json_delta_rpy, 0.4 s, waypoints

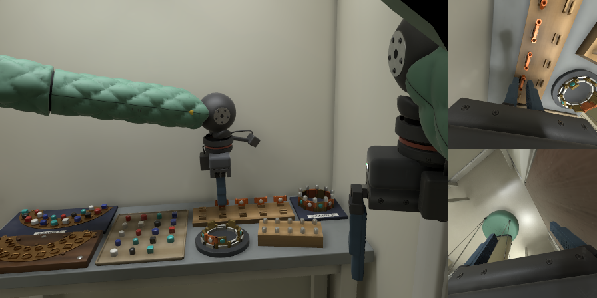R 354 -412 1017, 0 0 -100, 0 -100 0, 110. L 823 -72 863, 1 0 -100, -95 -30 -1, 16. Base. Camera -13 -324 1256, 92 26 -30, 26 -96 -6

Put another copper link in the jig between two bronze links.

{"right": {"position": {"x": 0.2, "y": 0.0, "z": 0.3}}, "left": {"position": {"x": -0.2, "y": 0.0, "z": -5.9}, "rotation": {"roll": 0.0, "pitch": 0.0, "yaw": -0.1}}, "base": {"forward": 0.1, "left": 0.0, "turn_left": 0.0}}
